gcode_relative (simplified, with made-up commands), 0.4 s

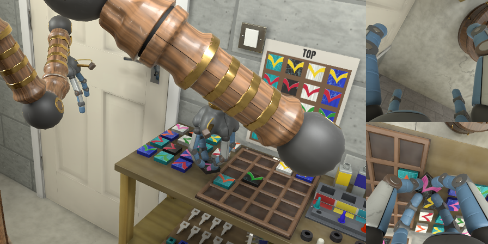R 552 -235 874, 0 0 -100, 44 90 0, 31, tips 0 -24 178, 27 -1 178, 0 27 178, -27 -1 179. L 519 434 854, 0 0 -100, 0 -100 0, 195, tips 0 110 179, 110 0 179, 0 -110 179, -110 0 179. Base. Camera -280 -710 1461, 73 52 -44, 61 -78 10

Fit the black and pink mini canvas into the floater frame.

T1 G91 G1 X-7.8 Y-25.7 Z0.2 A0.5 B0.0 C-30.2 S16.6
